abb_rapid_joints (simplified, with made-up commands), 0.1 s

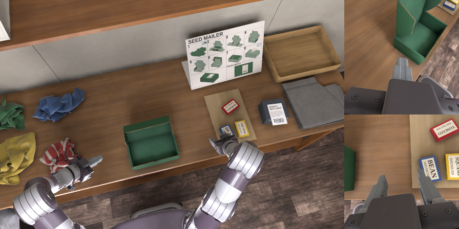R joints 46 32 13 124 -67 -32 16, 410 -392 136, 61 8 -79, 13 -99 1, 61. L joints 23 20 23 120 -96 -51 21, 426 157 199, 40 -67 -62, -86 -51 1, 0. Torso joints 706. Base. Camera 95 -93 1390, 36 -9 -93, -24 -97 0
T_ROB_R: MoveAbsJ [45.8,32.0,12.6,124.3,-66.5,-32.2,16.0], v10, fine, tool0;
T_ROB_R: g_MoveTo 61.2;
T_ROB_L: MoveAbsJ [23.3,20.4,23.5,119.8,-95.7,-51.3,21.4], v10, fine, tool0;
T_ROB_L: g_MoveTo 0.0;
Set_torso [706.0];
Set_base [0.0,0.0,0.0];

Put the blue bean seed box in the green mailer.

T_ROB_R: MoveAbsJ [53.7,40.3,6.9,116.5,-84.8,-31.8,26.3], v400, fine, tool0;
T_ROB_R: g_MoveTo 68.2;
T_ROB_L: MoveAbsJ [23.2,20.4,23.4,119.8,-95.8,-51.2,21.5], v10, fine, tool0;
Set_base [0.0,-0.1,0.0];
